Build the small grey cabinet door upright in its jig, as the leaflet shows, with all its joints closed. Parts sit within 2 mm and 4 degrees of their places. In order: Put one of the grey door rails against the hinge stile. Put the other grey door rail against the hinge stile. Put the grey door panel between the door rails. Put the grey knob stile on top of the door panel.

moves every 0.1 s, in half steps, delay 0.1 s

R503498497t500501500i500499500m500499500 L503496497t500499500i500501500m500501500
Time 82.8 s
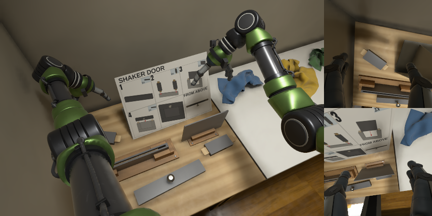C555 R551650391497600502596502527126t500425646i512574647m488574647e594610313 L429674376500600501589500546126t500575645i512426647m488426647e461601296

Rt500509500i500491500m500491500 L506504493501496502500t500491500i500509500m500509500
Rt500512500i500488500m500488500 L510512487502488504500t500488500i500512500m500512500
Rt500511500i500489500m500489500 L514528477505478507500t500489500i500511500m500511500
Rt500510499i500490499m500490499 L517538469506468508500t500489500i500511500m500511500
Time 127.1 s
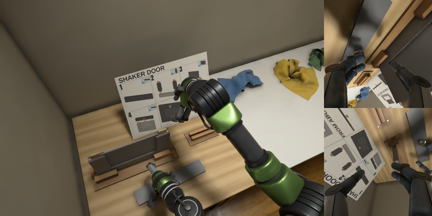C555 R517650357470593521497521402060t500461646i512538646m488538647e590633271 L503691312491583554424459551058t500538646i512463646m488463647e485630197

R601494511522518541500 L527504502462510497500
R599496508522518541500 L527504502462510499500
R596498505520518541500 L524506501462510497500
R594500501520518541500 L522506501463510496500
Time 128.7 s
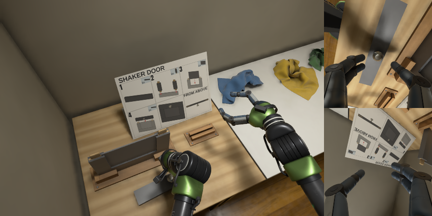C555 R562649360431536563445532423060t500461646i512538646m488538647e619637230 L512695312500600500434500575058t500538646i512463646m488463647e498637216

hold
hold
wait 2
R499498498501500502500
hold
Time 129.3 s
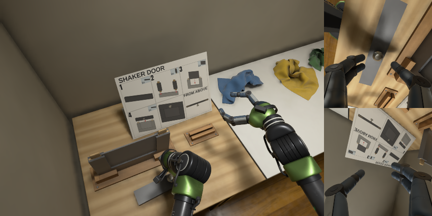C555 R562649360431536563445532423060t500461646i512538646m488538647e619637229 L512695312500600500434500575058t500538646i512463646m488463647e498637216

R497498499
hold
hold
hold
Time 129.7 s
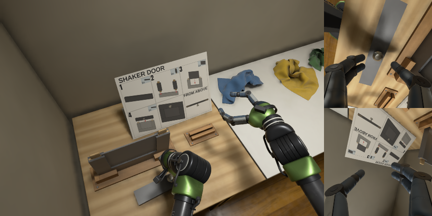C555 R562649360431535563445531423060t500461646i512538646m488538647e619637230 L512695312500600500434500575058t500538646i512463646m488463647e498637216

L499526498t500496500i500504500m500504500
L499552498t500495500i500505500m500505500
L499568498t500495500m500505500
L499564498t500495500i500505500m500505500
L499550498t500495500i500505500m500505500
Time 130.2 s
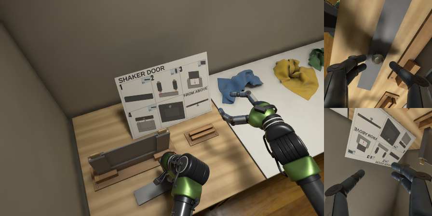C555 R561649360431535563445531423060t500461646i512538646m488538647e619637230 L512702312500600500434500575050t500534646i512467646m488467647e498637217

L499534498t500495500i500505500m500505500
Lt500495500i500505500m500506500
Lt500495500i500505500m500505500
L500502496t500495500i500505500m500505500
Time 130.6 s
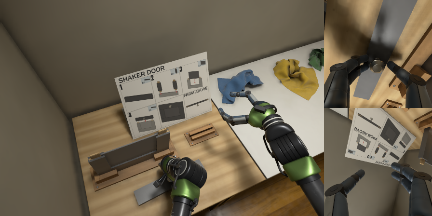C555 R561649360431535563445531423060t500461646i512538646m488538647e619637230 L512709312500600500434500575039t500528646i512472647m488473647e498637218

Lt500495500i500505500m500506500
Lt500495500i500505500
L499502498t500499500i500505500m500505500
Li500505500m500505500
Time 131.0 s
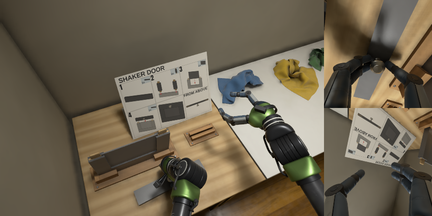C555 R562649360431535563445531423060t500461646i512538646m488538647e619637230 L512708312500600500434500575029t500524646i512478646m488477647e498637218

Li500505500m500505500
Li500505500m500505500
Li500505500m500505500
Li500505500m500505500
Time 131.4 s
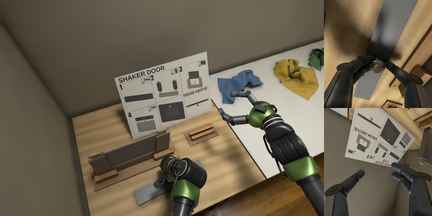C555 R562649360431535563445531423060t500461646i512538646m488538647e619637230 L512709312500600500434500575025t500524646i512483647m488481647e498637218

Li500505500m500505500
Li500505500m500505500
Li500505500m500505500
Li500505500m500505500
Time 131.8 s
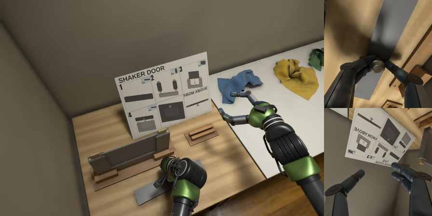C555 R562649360431535563445531423060t500461646i512538646m488538647e619637230 L512709312500600500434500575020t500524646i512488647m488486647e498637218

Li500501500m500505500
Li500499500m500505500
Li500499500m500506500
L499494498t500493498i500505498m500504498
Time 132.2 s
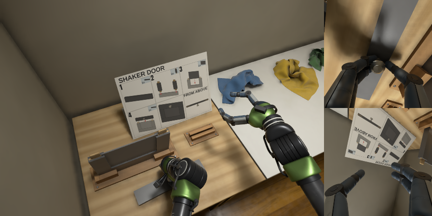C555 R562649360431535563445531423060t500461646i512538646m488538647e619637230 L512708312500600500434500575017t500524646i512490647m488491647e498637218

L499484498t500481493i500515494m500513494
L497464499503500503500t500471486i500523488m500521488
L497444499509500505500t500473486i500522488m500520488
L488422498517500508500t500478489i500521489m500517491
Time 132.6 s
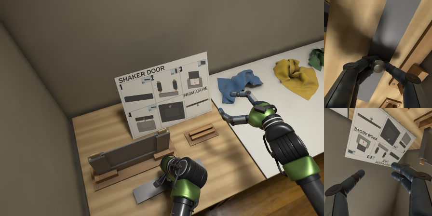C555 R561649360431535563445531423060t500461646i512538646m488538647e619637230 L511706312500600501434499575003t500515642i512493645m488497644e498637217

L478402499529502512500t500480491i500522489m500518491
L464392498537502515500t500477489i500524487m500520489
L456390499543502519500i500525487
L451394502545502520500
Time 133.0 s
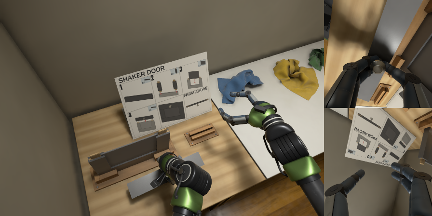C555 R561649360431535563445531423060t500461646i512538646m488538647e619637230 L507690312493598517435483574002t500515642i512494645m488497644e495635210

L449398502545502520500
L447404503545504520500
L448412505545502520500
L449420507546502521500
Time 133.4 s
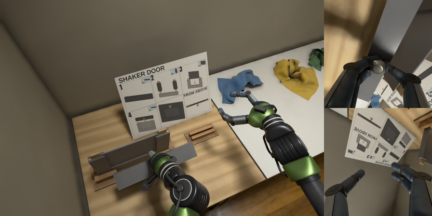C555 R561649360431535563445531423060t500461646i512538646m488538647e619637230 L498673314483589541439457567002t500515642i512494645m488497644e491631199

L449426509548502521500
L450432511546502521500
L455440513545502520500
L458448514545502520500i500525486
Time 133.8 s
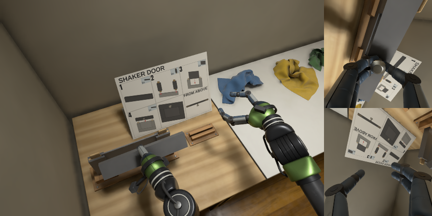C555 R561649360431535563445531423060t500461646i512538646m488538647e619637230 L489661316474573563446435553002t500515642i512494645m488497644e490627189

R502500499 L461456517546502521500
L464462518546502521500
L467470519546502521500
L471476519546502521500
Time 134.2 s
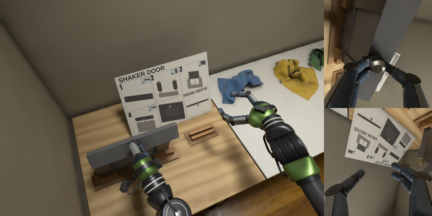C555 R561649360431535563445531423060t500461646i512538646m488538647e619637230 L482653319468551580455417534002t500515642i512494645m488497644e495625185

L474484520546502521500
L480490519544502520500i500526485
L486496517538502518500
L492500512530502515500
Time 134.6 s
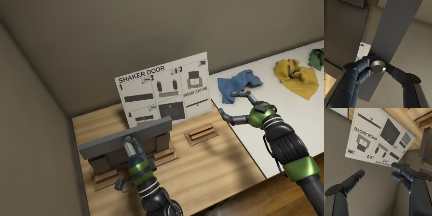C555 R562649360431535563445531423060t500461646i512538646m488538647e619637230 L478650323464525590466407512002t500515642i512494645m488497644e501627188

L496502506523502512500
L497502503515502509500
L500502500511500504500
hold
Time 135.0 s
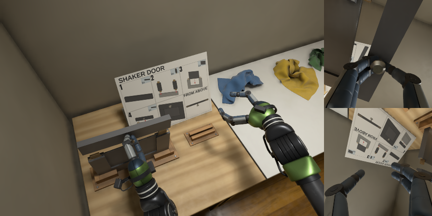C555 R561649360431535563445531423060t500461646i512538646m488538647e619637230 L477651325464511593472404500002t500514642i512494645m488497644e504629193

hold
L499498498501500502500
hold
Lt500478490i500527484
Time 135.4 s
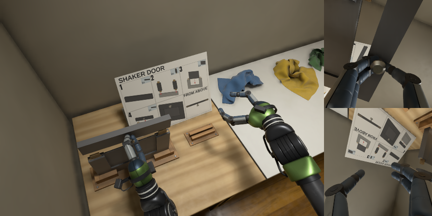C555 R561649360431535563445531423060t500461646i512538646m488538647e619637230 L477651325463509593473404498002t500514642i512494645m488497644e504630194

hold
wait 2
L504508498501498497500
L506520498503496497500
L506524499502496495500
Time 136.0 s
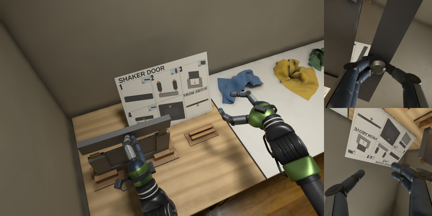C555 R562649360431535563445531423060t500461646i512538646m488538647e619637230 L477651325463509592472404498002t500515642i512494645m488497644e504630194

L506522498
L504518498499498498500
L502520499
L502522499
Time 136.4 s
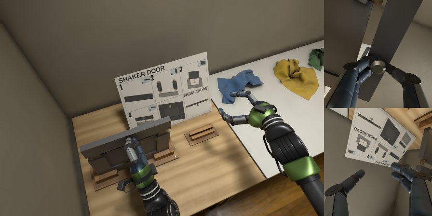C555 R561649360431535563445531423060t500461646i512538646m488538647e619637230 L477655325461509592471404497002t500515642i512494645m488497644e502631195

L501526497i500527483m500519490
L501530497
L499532498
L499528498
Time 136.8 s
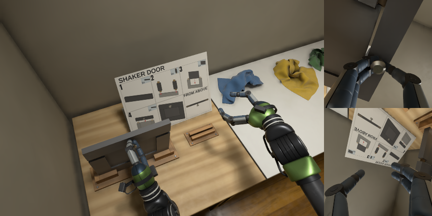C555 R562649360431535563445531423060t500461646i512538646m488538647e619637230 L478660325461509592471404497002t500515642i512494645m488497644e502631197

L499520498
L501510497
hold
Li500528482
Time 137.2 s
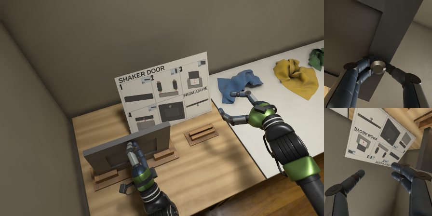C555 R562649360431535563445531423060t500461646i512538646m488538647e619637230 L477663325461509592471404497002t500515642i512494645m488497644e502632199

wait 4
Lt500489496i500515492m500510495
L500498500t500499500i500501500m500501500
Lt500502500i500499500m500499500
Lt500503500i500497500m500497500
Lt500504500i500497500m500497500
Lt500510502i500487501m500486501
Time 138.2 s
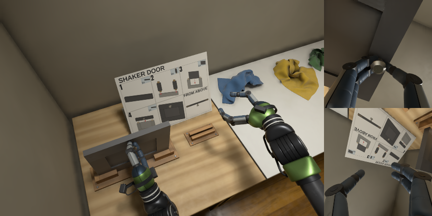C555 R562649360431535563445531423060t500461646i512538646m488538647e619637230 L477663325461509592471404497006t500517642i512492645m488495645e502632199

L501498497t500523503i500474500m500471501
Lt500536502i500466500m500462500
Lt500533501i500468500m500465500
Lt500520500i500478500m500477500
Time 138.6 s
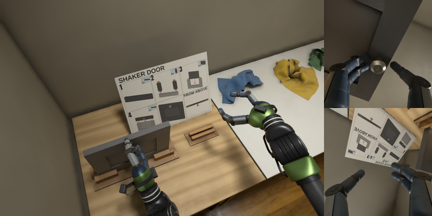C555 R562649360431535563445531423060t500461646i512538646m488538647e619637230 L477663325461509592471404497060t500543645i512466646m488466646e502632199

Lt500506500i500489500
L501500497t500497500
L504498489
L508498477
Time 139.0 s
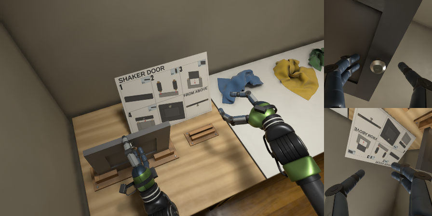C555 R562649360431535563445531423060t500461646i512538646m488538647e619637230 L478663324461509592471404497087t500554645i512450647m488450646e502632199

L517494458
L524494440
L532492419
L538490405
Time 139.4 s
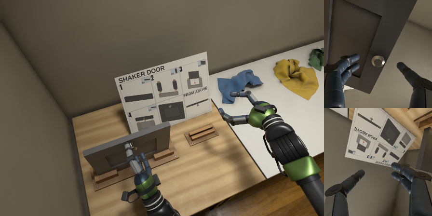C555 R562649360431535563445531423060t500461646i512538646m488538647e619637230 L480663318461510592471404498085t500552645i512450647m488450646e499630195

L537490408
L529492420
L519496444
L513498464
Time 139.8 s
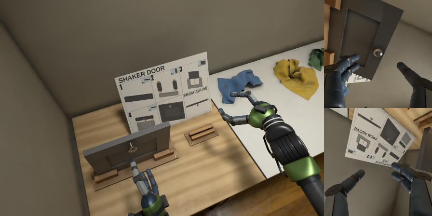C555 R562649360431535563445532423060t500461646i512538646m488538647e619637230 L486661303461510592471404498085t500552645i512450647m488450646e482625189

L509498481
hold
hold
hold
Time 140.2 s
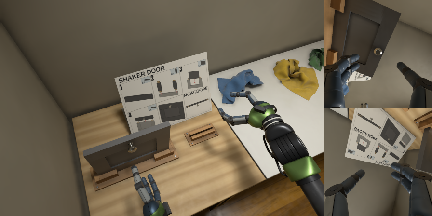C555 R561649360431535563445531423060t500461646i512538646m488538647e619637230 L487661300461510592471404497085t500552645i512450647m488450646e472623192

hold
hold
hold
hold
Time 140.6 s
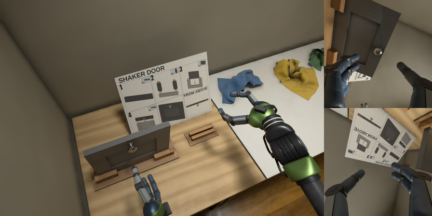C555 R561649360431535563445532423060t500461646i512538646m488538647e619637230 L487661299461509592471404497085t500552645i512450647m488450646e472623192

hold
hold
hold
hold
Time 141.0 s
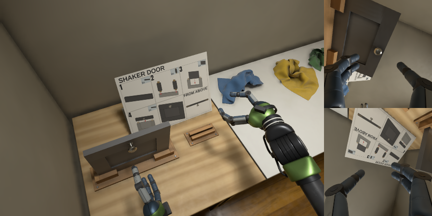C555 R561649360431535563445532423060t500461646i512538646m488538647e619637230 L487661300461509592471404497085t500552645i512450647m488450646e472623192

done
